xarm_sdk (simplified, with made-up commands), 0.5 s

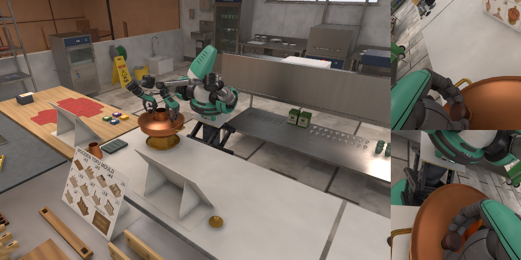R 482 -177 230, 0 0 -100, -82 57 0, 28, tips 15 24 124, 24 67 125, 7 68 125, -10 41 66, -21 39 59. L 484 34 231, 1 0 -100, -4 -100 0, 26, tips 15 -26 125, 24 -65 126, 6 -68 126, -10 -40 66, -21 -39 60. Base. Camera 1580 1115 981, -68 -55 -48, -62 78 0
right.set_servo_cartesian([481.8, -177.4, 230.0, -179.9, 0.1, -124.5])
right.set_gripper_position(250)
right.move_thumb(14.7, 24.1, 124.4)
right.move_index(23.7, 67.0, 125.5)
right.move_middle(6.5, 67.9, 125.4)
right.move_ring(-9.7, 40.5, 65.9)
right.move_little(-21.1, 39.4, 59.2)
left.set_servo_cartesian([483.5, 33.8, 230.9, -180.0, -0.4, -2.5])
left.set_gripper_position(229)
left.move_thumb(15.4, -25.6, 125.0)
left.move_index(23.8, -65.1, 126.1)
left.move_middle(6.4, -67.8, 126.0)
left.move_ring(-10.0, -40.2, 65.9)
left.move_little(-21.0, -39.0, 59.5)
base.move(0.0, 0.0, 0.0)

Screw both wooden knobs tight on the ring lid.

right.set_servo_cartesian([482.3, -177.6, 229.7, -179.5, 0.3, -154.8])
right.set_gripper_position(89)
right.move_thumb(16.3, 42.2, 119.7)
right.move_index(22.8, 59.8, 123.4)
right.move_middle(5.9, 59.4, 122.7)
right.move_ring(-9.7, 40.5, 60.8)
right.move_little(-20.1, 39.5, 56.0)
left.set_servo_cartesian([482.8, 32.5, 230.4, -180.0, -0.3, -33.1])
left.set_gripper_position(73)
left.move_thumb(16.4, -42.6, 120.0)
left.move_index(22.5, -56.8, 123.2)
left.move_middle(6.3, -58.0, 122.3)
left.move_ring(-10.0, -40.1, 60.4)
left.move_little(-20.2, -40.1, 54.2)
base.move(-0.1, 0.0, 0.0)
